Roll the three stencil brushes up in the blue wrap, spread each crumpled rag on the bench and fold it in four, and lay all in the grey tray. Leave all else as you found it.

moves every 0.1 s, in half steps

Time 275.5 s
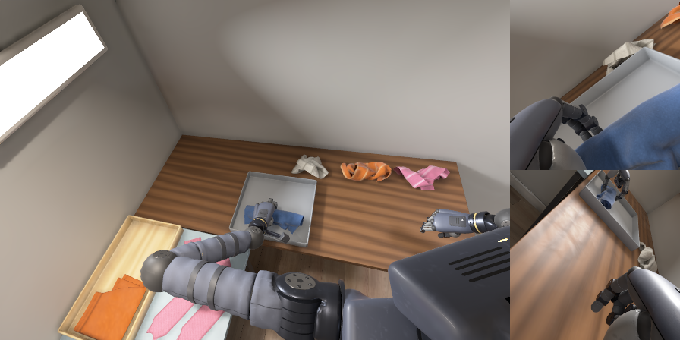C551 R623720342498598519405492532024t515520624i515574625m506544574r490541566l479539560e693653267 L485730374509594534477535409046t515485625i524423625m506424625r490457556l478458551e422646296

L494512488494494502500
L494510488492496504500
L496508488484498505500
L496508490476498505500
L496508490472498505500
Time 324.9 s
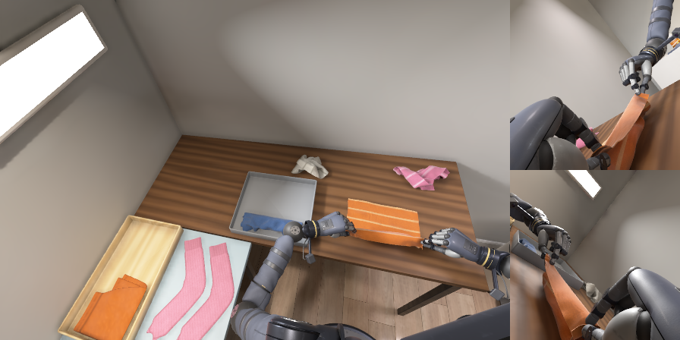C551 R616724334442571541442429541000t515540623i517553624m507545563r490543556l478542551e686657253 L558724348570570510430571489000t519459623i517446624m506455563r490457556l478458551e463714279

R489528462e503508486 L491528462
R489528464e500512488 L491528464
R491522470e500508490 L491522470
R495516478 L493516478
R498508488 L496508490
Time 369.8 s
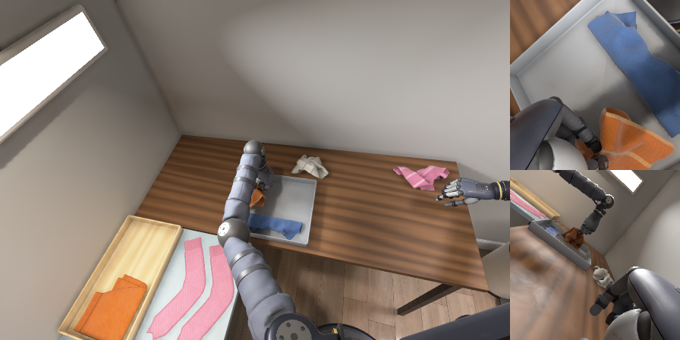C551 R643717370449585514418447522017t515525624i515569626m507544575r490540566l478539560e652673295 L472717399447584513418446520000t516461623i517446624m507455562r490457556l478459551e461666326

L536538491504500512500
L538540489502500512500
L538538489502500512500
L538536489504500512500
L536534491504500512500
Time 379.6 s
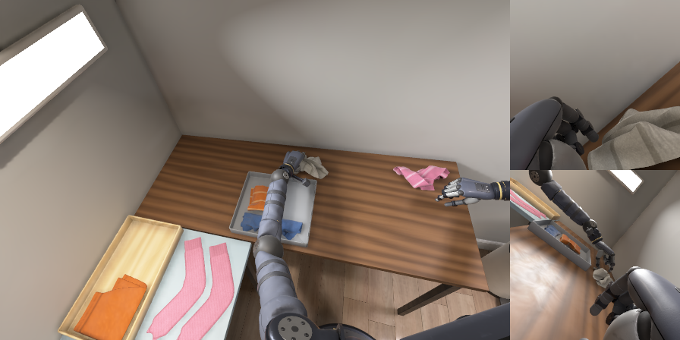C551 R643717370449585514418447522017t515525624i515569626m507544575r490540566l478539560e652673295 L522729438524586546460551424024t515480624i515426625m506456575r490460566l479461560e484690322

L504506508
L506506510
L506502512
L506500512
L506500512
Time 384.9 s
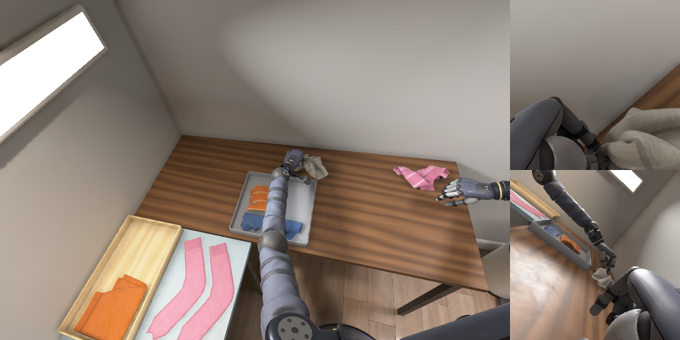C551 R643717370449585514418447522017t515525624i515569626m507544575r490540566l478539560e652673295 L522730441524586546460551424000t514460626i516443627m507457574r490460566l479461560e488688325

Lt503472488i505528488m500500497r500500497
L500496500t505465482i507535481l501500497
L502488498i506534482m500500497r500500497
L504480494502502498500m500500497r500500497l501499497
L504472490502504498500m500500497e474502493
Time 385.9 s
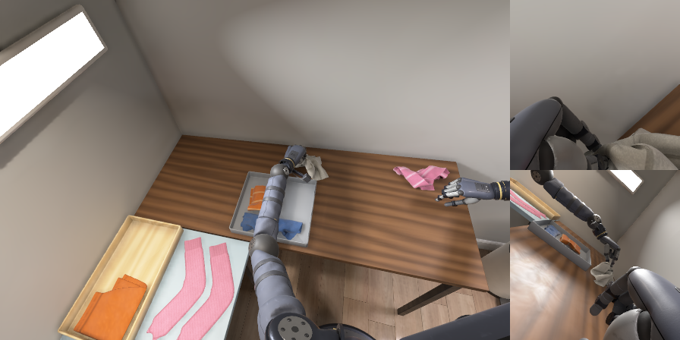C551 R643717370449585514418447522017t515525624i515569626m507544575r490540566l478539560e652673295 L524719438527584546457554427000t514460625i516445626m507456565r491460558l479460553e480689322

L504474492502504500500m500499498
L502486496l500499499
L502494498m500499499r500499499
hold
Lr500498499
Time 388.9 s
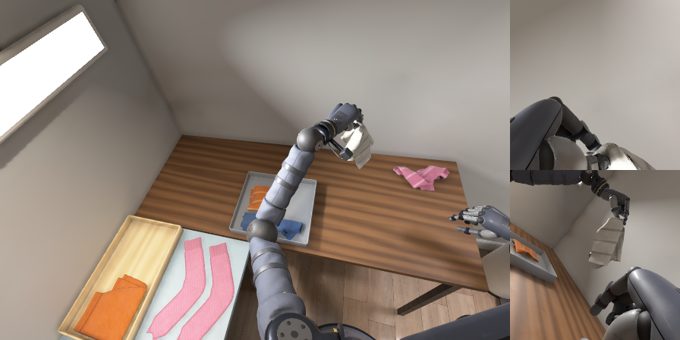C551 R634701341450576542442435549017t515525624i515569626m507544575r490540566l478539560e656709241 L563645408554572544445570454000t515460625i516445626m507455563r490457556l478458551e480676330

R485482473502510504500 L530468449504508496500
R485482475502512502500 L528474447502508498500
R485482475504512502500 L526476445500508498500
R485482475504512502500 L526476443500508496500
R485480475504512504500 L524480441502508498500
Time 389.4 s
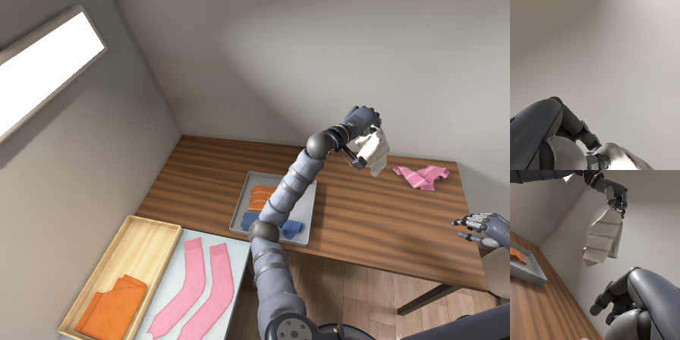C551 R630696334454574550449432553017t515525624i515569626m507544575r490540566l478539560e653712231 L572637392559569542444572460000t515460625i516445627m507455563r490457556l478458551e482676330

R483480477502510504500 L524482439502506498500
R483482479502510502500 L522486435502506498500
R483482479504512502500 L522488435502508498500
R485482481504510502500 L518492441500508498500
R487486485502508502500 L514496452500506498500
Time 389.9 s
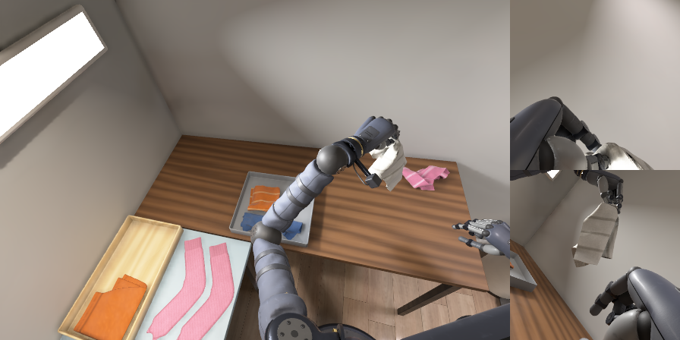C551 R626691328458571556456430556017t515525624i515569626m507544575r490540566l478539560e650713223 L578634375563567539443574464000t515460625i516445627m507455563r490457556l478458551e483678329

R492492492 L509498470
R496496498500502502500 L504500488
hold
hold
hold
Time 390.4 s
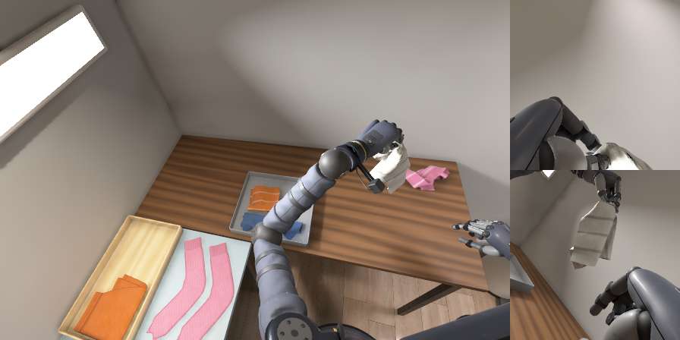C551 R625690328458571557458429557017t515525624i515569626m507544575r490540566l478539560e649714222 L579634373563567539443574465000t515460625i516445627m507455563r490457556l478458551e484679329

hold
hold
hold
hold
hold
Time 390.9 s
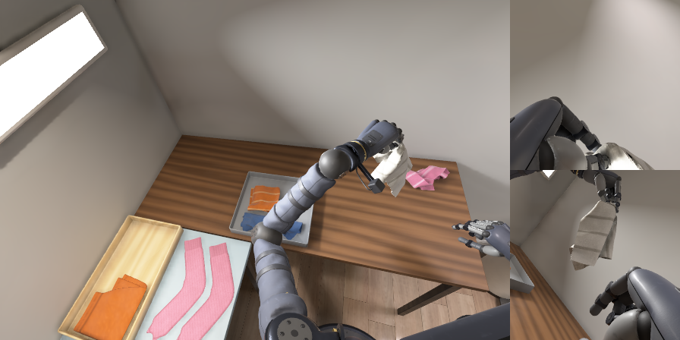C551 R625690328458571557458429557017t515525624i515569626m507544575r490540566l478539560e649714222 L579634373563567539443574465000t515460625i516445627m507455563r490457556l478458551e484679329

hold
hold
hold
hold
hold
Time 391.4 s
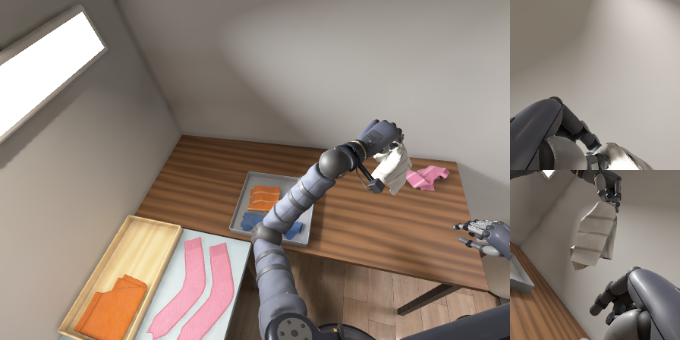C551 R625690328458571557458429557017t515525624i515569626m507544575r490540566l478539560e649714222 L579634373563567539443574465000t515460625i516445627m507455563r490457556l478458551e484679329

hold
hold
hold
hold
hold
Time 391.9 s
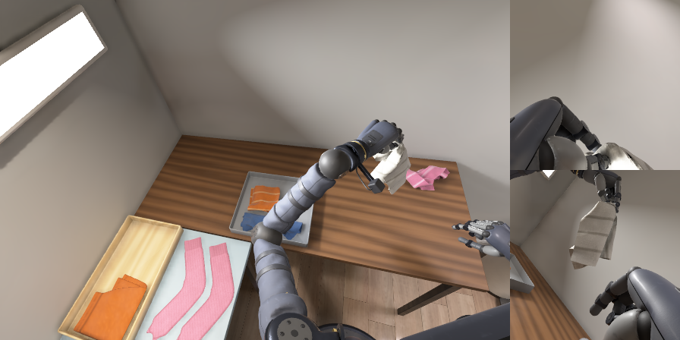C551 R625690328458571557458429557017t515525624i515569626m507544575r490540566l478539560e649714222 L579634373563567539443574465000t515460625i516445627m507455563r490457556l478458551e484679329

hold
hold
hold
hold
hold
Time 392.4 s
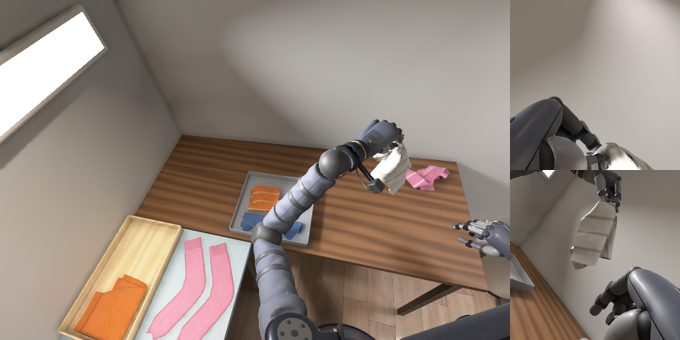C551 R625690328458571557458429557017t515525624i515569626m507544575r490540566l478539560e649714222 L579634373563567539443574465000t515460625i516445627m507455563r490457556l478458551e484679329

hold
hold
hold
hold
hold
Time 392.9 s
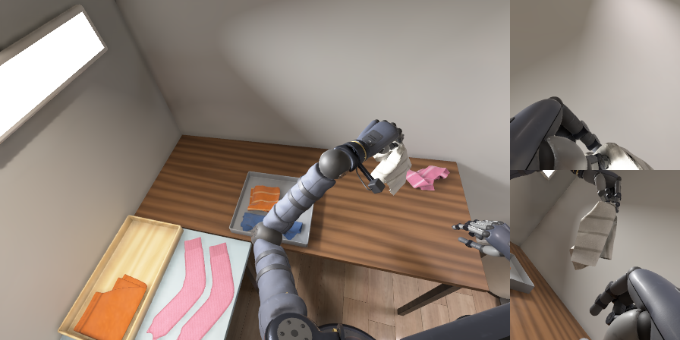C551 R625690328458571557458429557017t515525624i515569626m507544575r490540566l478539560e649714222 L579634373563567539443574465000t515460625i516445627m507455563r490457556l478458551e484679329

hold
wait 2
Re527482485
Re555460472
Re567446466
Re563442470
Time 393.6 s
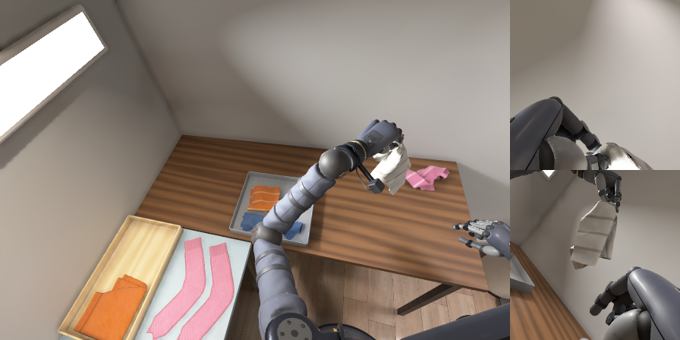C551 R625690328458571557458429557017t515525624i515569626m507544575r490540566l478539560e658707218 L579634373563567539443574465000t515460625i516445627m507455563r490457556l478458551e484679329

Re561438476
Re557436480
Re553436486
Re548436490
Re544438492
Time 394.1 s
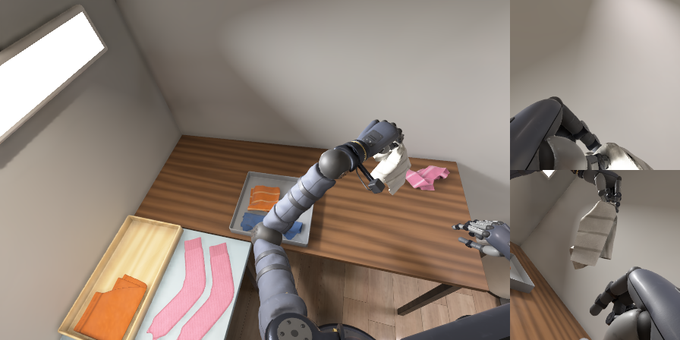C551 R625690328458571557458429557017t515525624i515569626m507544575r490540566l478539560e673690213 L579634373563567539443574465000t515460625i516445627m507455563r490457556l478458551e484679329

R498500502500504504500 L500500500500498500500
R492498504500508510500e506490496 L500500500500496500500
R488496508501512518500e498502496 L500500498500492500500
R484494509501516524500e502496496 L500498498500490500500
R482494511499520526500e512480500 L500500498500488500500
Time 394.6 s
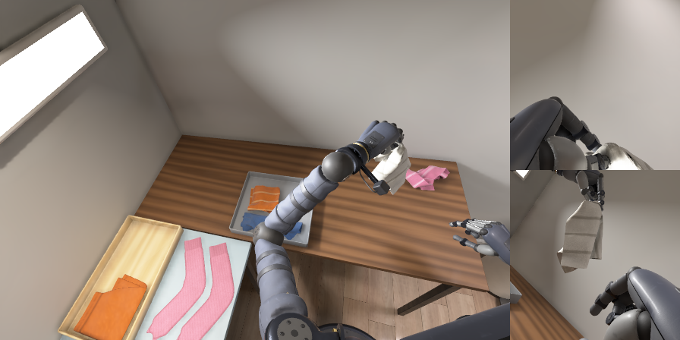C551 R622689330454564561475425561017t515525624i515569626m507544575r490540566l478539560e676685212 L579634373561567543445574461000t515460625i516445627m507455563r490457556l478458551e485680329

R480494511499520526500e535442515 L500500498502488500500
R478492509501516524500e555404536 L500500498502490500500
R486494505501514522500e547410540 L500500500500490500500
R494498508499518520500 L502500500500490500500
R488496510501518524500 L502500498500490500500
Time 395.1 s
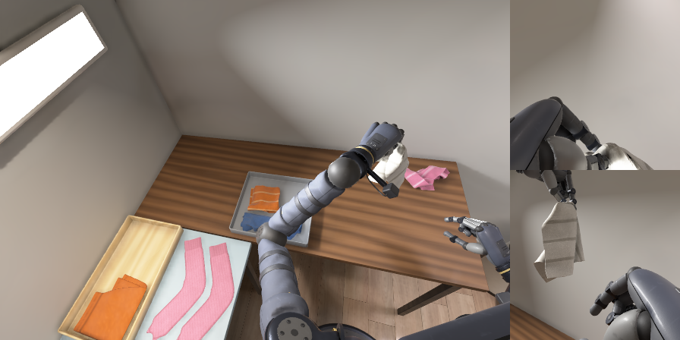C551 R618687333452555568501422563017t515525624i515569626m507544575r490540566l478539560e685668219 L579634373556567549449574456000t515460625i516445627m507455563r490457556l478458551e487681329

R482494509501520526500 L502500496500490500500
R480494509499520526500 L500500498500488500500
R480496511499520526500 L500500500500488500500
R480496511499520526500 L500500500500488500500
R482494511499518526500 L502498498500488500500
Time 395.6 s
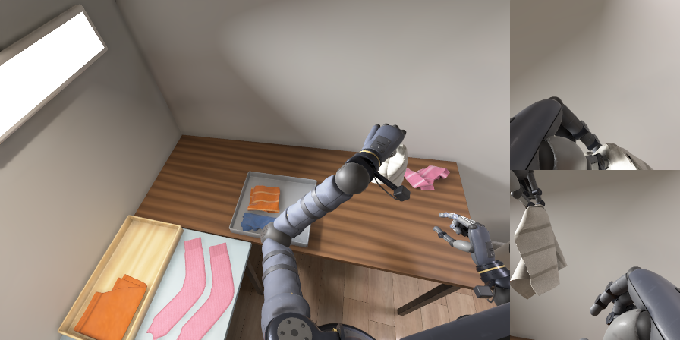C551 R613685336453543577531427560017t515525624i515569626m507544575r490540566l478539560e681680223 L579634373551567554454574451000t515460625i516445627m507455563r490457556l478458551e491681329

R480494509499518526500 L502498498500488500500
R480494509501520526500 L500500498500488500500
R480494511501520526500 L500500498500488500500
R480494511501520528500 L500500498500488500500
R480494511501520526500 L500498498500488500500
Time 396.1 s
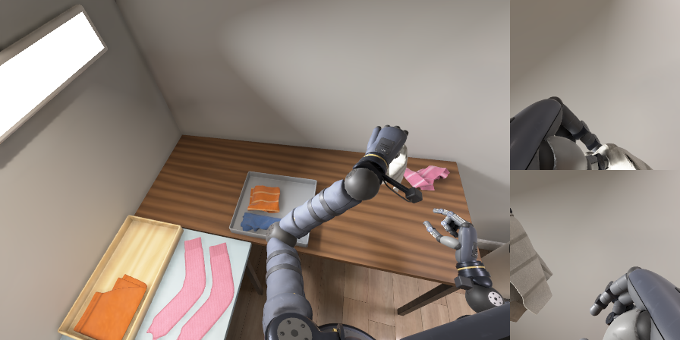C551 R608683339458532585559438552017t515525624i515569626m507544575r490540566l478539560e670697228 L579634372544567559460574446000t515460625i516445627m507455563r490457556l478458551e495681329

R480494511499520526500 L500498498500488500500
R478494511499518526500 L502500500500488500500
R478494511501518526500 L502500500500488500500
R480494511501520526500 L500500500500488500500
R480494511499520528500 L500500498500490500500e506492504
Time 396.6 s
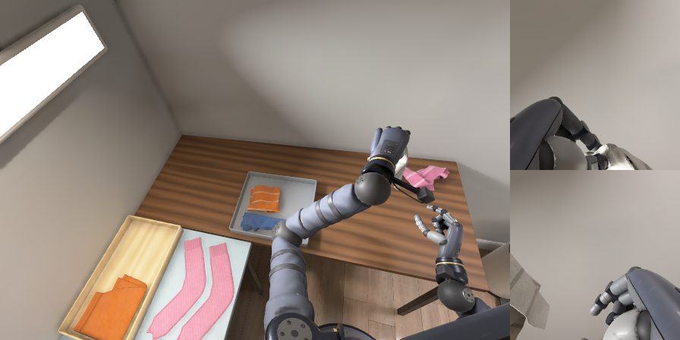C551 R603682342467523592580455540017t515525624i515569626m507544575r490540566l478539560e653712235 L579634372538567564466574442000t515460625i516445627m507455563r490457556l478458551e499681329

R480492511499520526500 L502500498500490500500e502488506
R478492511499520526500 L500498500500488500500e502484508
R478494511501518526500 L502500498500488500500e504484508
R480494511501518526500 L500500498500488500500e502482508
R480494511499520526500 L500500500500488500500e502482508
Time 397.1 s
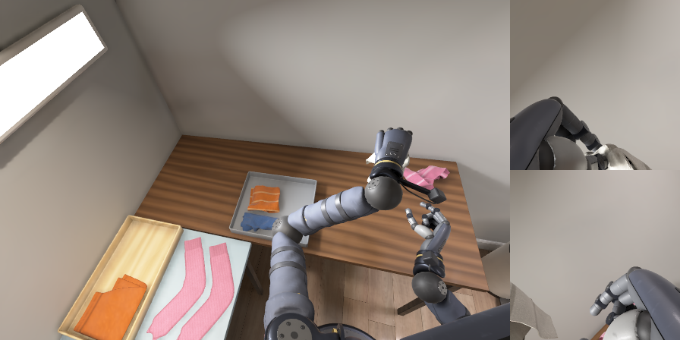C551 R597680345479517596594477525017t515525624i515569626m507544575r490540566l478539560e631721242 L579634372531567568473574439000t514460625i516445627m507455563r490457556l478458551e500677331

R478494511499520526500e428510539 L502500500500488500500e502480508
R478492511501520526500e448502550 L502500500500488500500
R482492511501518526500e460496551 L502498500500490500500e506482506
R486494509499514520500e466494541 L502500498500492500500e504486506
R490496506499510514500e477494529 L500500500500494500500
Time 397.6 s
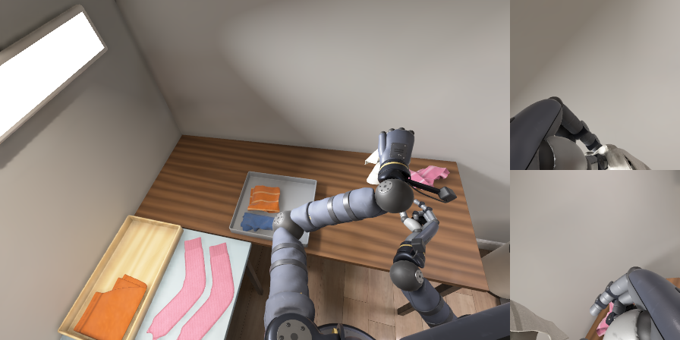C551 R593678348491514599600498509017t515525624i515569626m507544575r490540566l478539560e617722253 L579634372524567570478574437000t514460625i516445627m507455563r490457556l478458551e501673333

Re489498516 L500500498
R498500500 L500498500500498500500
R500500500
hold
hold
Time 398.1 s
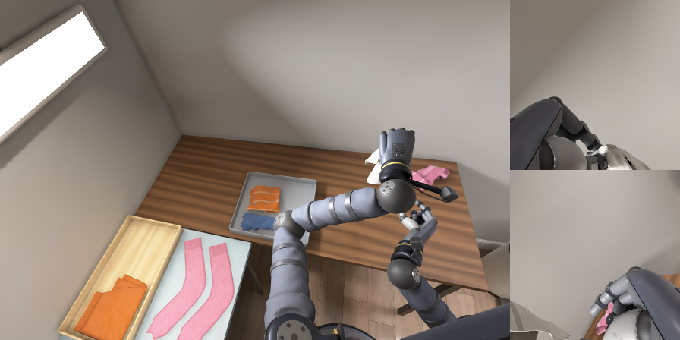C551 R592678348492514599600500508017t515525624i515569626m507544575r490540566l478539560e615722255 L579634373524567570479574436000t514460625i516445627m507455563r490457556l478458551e501672333

hold
hold
hold
L500500498
hold
hold
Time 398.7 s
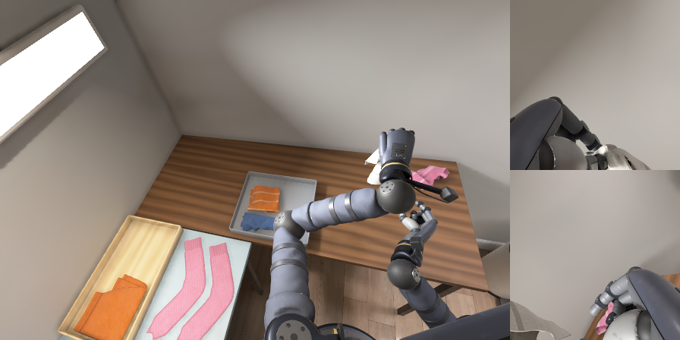C551 R592678348492514599600500508017t515525624i515569626m507544575r490540566l478539560e615722255 L579634372524567570479574436000t514460625i516445627m507455563r490457556l478458551e501672333

L500500500
hold
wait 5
R498498510500502500500t500499500
R493498522500504500500i500501500
R489498534500508500500
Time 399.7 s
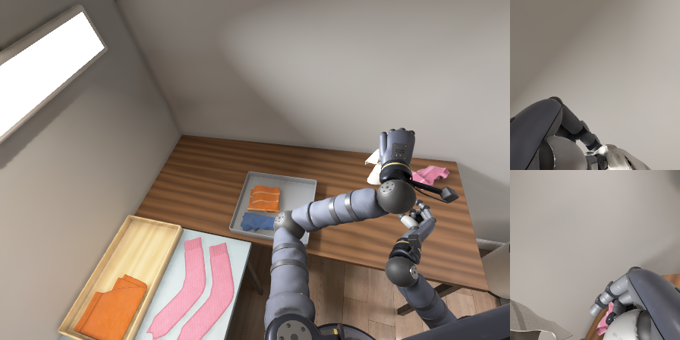C551 R592678350493514599600500507017t515524624i515569626m507544575r490540566l478539560e614721257 L579634372524567570479574436000t514460625i516445627m507455563r490457556l478458551e501672333

R489498540500508500500t500498500i499502500
R488498542500508500500e477486537
R491498538500510500500i500501500e490480544
R495498534500508500500e504478546
R499500532500506500500t500501500i500499500e507482538
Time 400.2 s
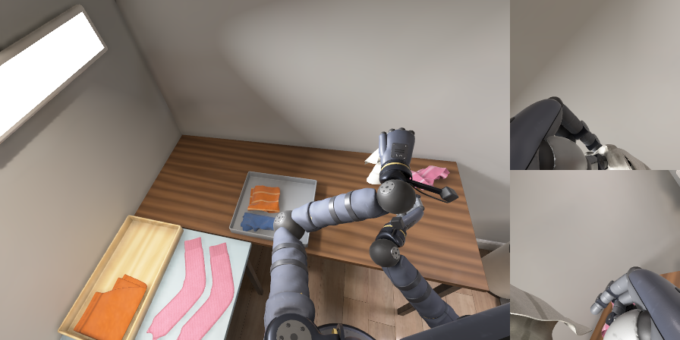C551 R589677361501514599600500499020t515523624i515571626m507544575r490540566l478539560e610717268 L579634372524567570479574436000t514460625i516445627m507455563r490457556l478458551e501672333

R501500530e505486530
R501500528t501502500i500498500e507486524
R503500526t500501500i500499500e507488520
R503498522
R503500516
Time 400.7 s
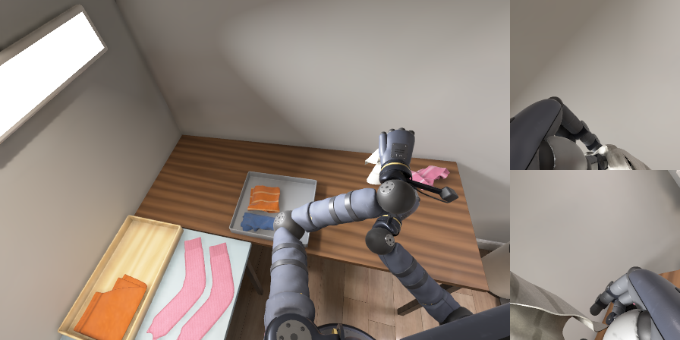C551 R590677368503514599600499497018t515524624i515570626m507543575r490540566l478539560e611714274 L579634372524567570479574436000t514460625i516445627m507455563r490457556l478458551e501672333

R502498510
R500500506
hold
hold
hold
R500498498t500502499i500497499
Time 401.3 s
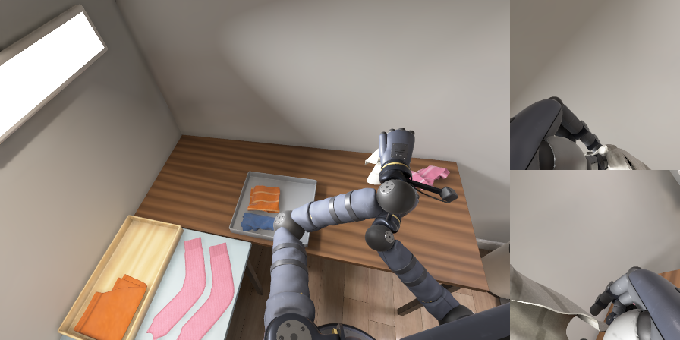C551 R590677370503514599600500497017t515524624i515570626m507543575r490540566l478539560e611714275 L579634372524567570479574436000t514460625i516445627m507455563r490457556l478458551e501672333

Rt501509498i501490498m500500498r500500498l500500498
Rt500502500i500496500m500500499r500499500l501500500
Rt501508499i501491498m500500498r500500498l501501498
Rt499498501i499503501m500500501r500500501l500500501
hold
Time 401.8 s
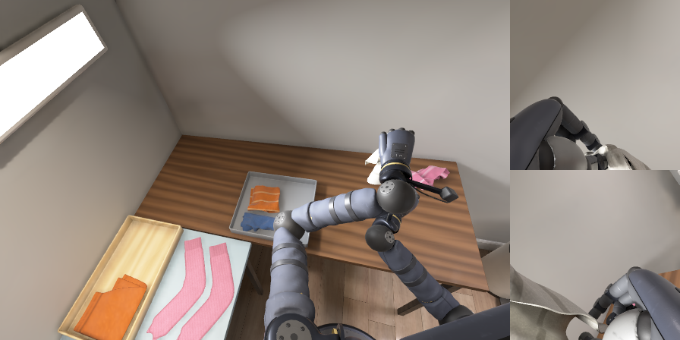C551 R590677370503514599600500497008t515530624i516563625m507543573r490540565l479539559e611714275 L579634372524567570479574436000t514460625i516445627m507455563r490457556l478458551e501672333

R502498500t499498501i499503501l500500501
Rt501506499i501493498m500500499r500500499l500500499
Rt500503499i500497499m499500500r501500500l501500500
Rt501508498i501493498m500500498r500500498l500500499
Rt500498501i500503501m500500501r500500501l500500501
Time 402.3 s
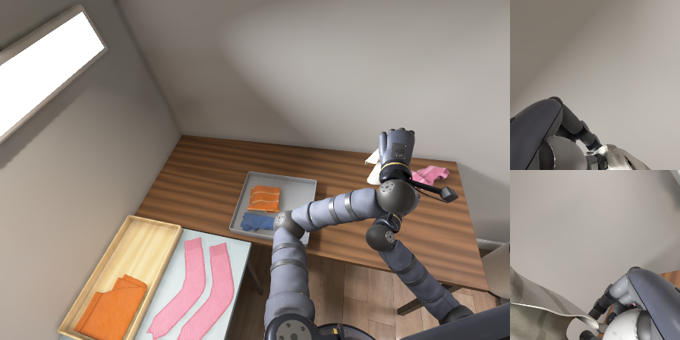C551 R590677370503514599600500497002t516534623i516559624m506543573r490540565l479539559e611713275 L579634372524567570479574436000t514460625i516445627m507455563r490457556l478458551e501672333

R502498498t501507499i501495499m500500499r499500499l500500499
Rt499498502i499502502m500500501r500500501l500500501
Rt499502501i499499501m500500501
Rt499500501i500499501
Rt501509497i502491497m500500499r500500499l501500499
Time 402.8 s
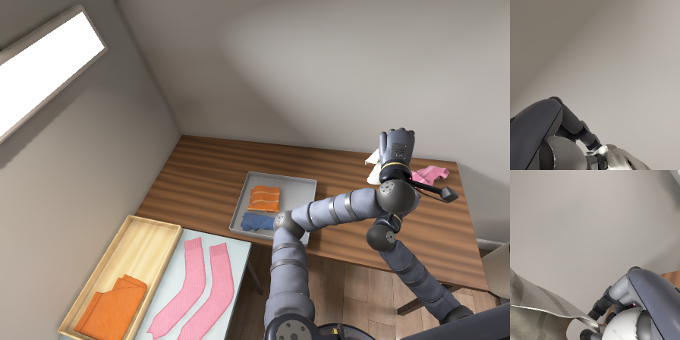C551 R591677369503514599600500497000t515536624i516558625m506543574r490540566l478539560e611714275 L579634372524567570479574436000t514460625i516445627m507455563r490457556l478458551e501672333

Rt500501500i500498500m499500500r500500501l501500500
Rt500503499i500498499r500500499l500500499
Rt500506499i500495499m500500498r500501498l500501498
Rt501510497i502492497m501500497r500500497l501500497
Rt502516494i503485494r500500497l501500497
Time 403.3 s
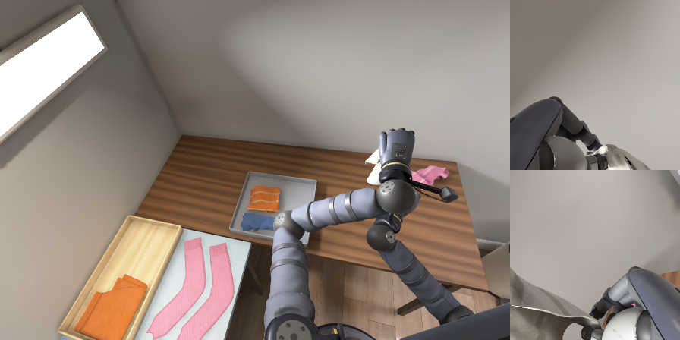C551 R591677369503514599600500497000t516540624i517555624m506543571r490540563l479539557e611714275 L579634372524567570479574436000t514460625i516445627m507455563r490457556l478458551e501672333

Rt503526487i505475487m500500497r500500497l500500498
Rt503527486i504474486m500500497r500500497l500500498
Rm500500497r500500497l500501498
Ri505474486m500500497r500500497l501501498
Rt503527487m500500497l500501498
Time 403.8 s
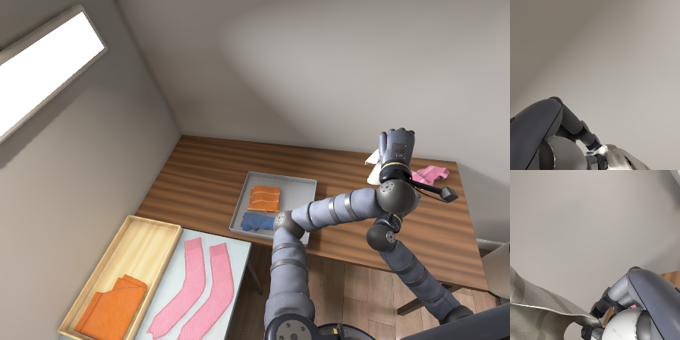C551 R591677369503514599600500497000t516540623i517554624m507544567r490540559l479540554e611714275 L579634372524567570479574436000t514460625i516445627m507455563r490457556l478458551e501672333

Rm500500497r500501498l500501498
Rt503528487m500500497
Rr499501498l500501498
Rm500501498r499501499
hold
R502498500500498498500i505473486m500501499r500502499 L500500500500502500500
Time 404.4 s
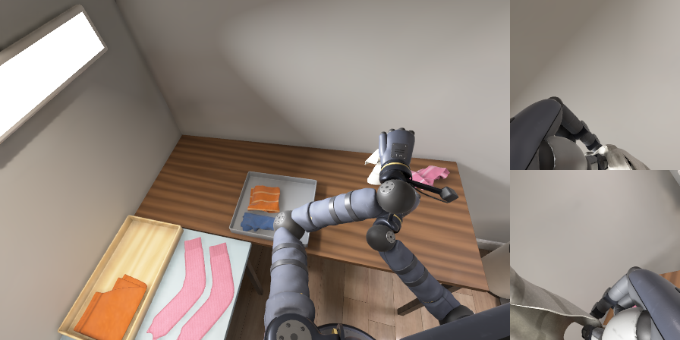C551 R591677369503514599600500497000t515541623i516555625m507545563r490542557l478542551e611714275 L579634372524567570479574436000t514460625i516445627m507455563r490457556l478458551e501672333

R504496498502496492500 L498500500500506500500
R510496496505494482500 L494500502500512502500
R516494495507492474500t503528486 L492500502500516502500
R518492497509490470500 L492500502498518500500
R518490497509488468500 L492502502498520500500
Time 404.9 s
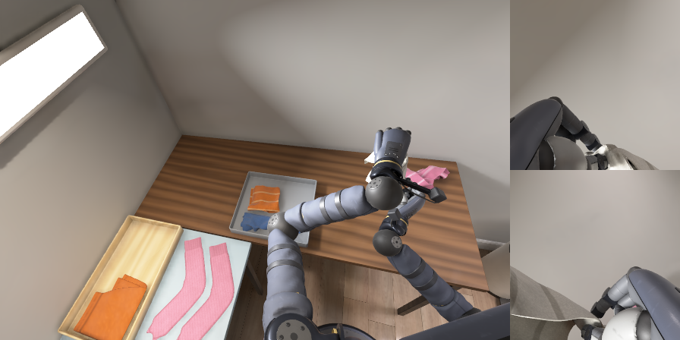C551 R593675369499509600598482503000t516540624i517555625m507545563r490543556l478542551e621714273 L578634373531568567472574439000t514460625i516445627m507455563r490457556l478458551e496674333

R518490495509488468500 L492502502500520500500
R518488495509488468500e569486487 L490502504500520500500
R518488495509488470500e568482489 L490502504498520500500
R518488495509488470500 L492504502498520500500
R518488495509488468500 L492504502500520500500
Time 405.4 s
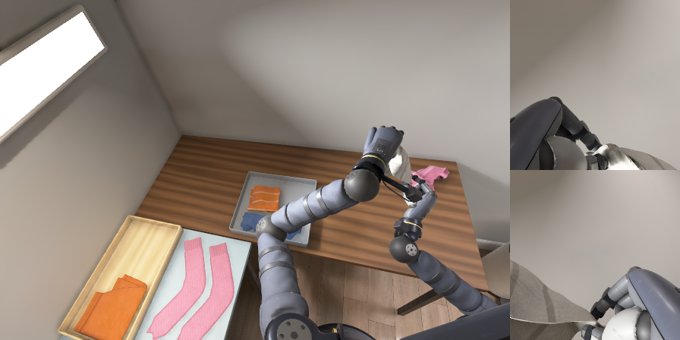C551 R598672368489502599589455511000t516540624i517555625m507545563r490543556l478542551e638710269 L576635373542568560461573444000t514460625i516445627m507455563r490457556l478458551e487675331

R518486497509490468500 L492504504500520500500
R518484497509490468500 L492504504498518500500
R516486497509488470500 L492504504498518502500
R518484495509488470500 L494504502498520502500
R518482495505490470500 L494504502500520502500
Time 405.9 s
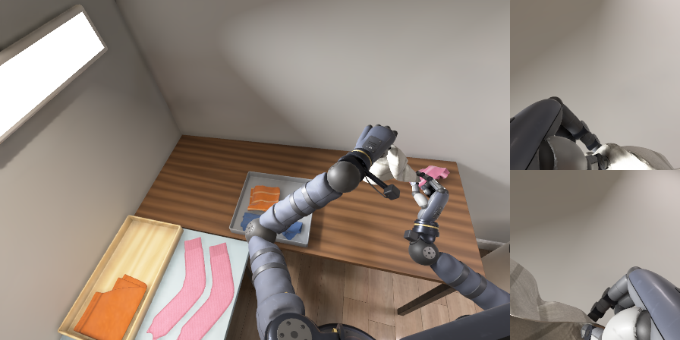C551 R602668367479498598571431514000t516540624i517555625m507545563r490543556l478542551e653704265 L574636374551569551451572451000t515460625i516445627m507455563r490457556l478458551e479675330

R516482497499490470500 L494506504498516502500
R516480497489490472500 L494506502498512502500
R516478497483492471500 L494506502498510502500
R514474495481494471500e552444494 L494508502498512504500
R514474495481494471500 L494510502498512504500
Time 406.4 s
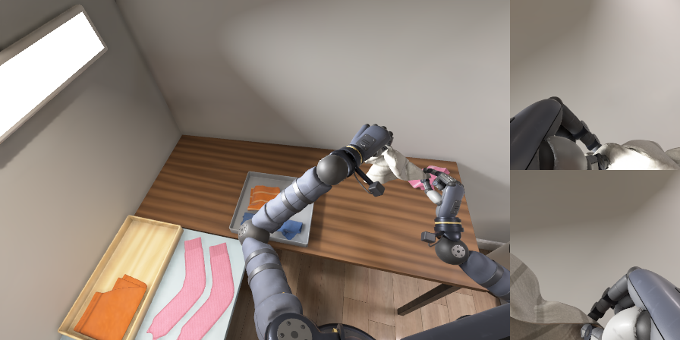C551 R606664366473512596550417524000t516540624i517554625m507545563r490543556l478542551e667692262 L573638374555571544444570456000t515460625i516445627m507455563r490457556l478458551e474674329

R514474495481494471500 L494510502498510504500
R512474494483492473500 L496512502498510504500
R512472494483492473500 L496512502498510504500
R514472497481494471500 L496512502498510504500
R512472496481494471500 L494514502498510504500
